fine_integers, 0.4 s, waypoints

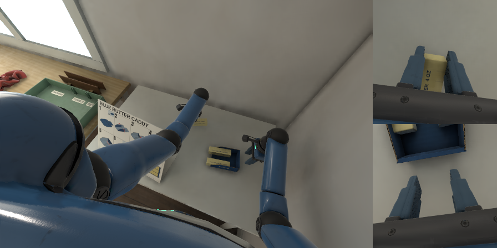R 534 -107 80, -5 20 -98, 97 23 0, 44. L 610 266 72, -13 26 -96, 89 46 0, 31. Base. Camera 96 32 861, 52 24 -82, 43 -90 0
53429,-10671,8010,-18506,-23274,-1879,4438,60980,26591,7153,-14999,-24658,-2240,3142,0,0,0

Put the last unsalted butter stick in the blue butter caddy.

53421,-10708,8014,-18507,-23274,-1888,4438,56355,16910,8502,-16852,-23448,-2512,2227,-3,15,-5
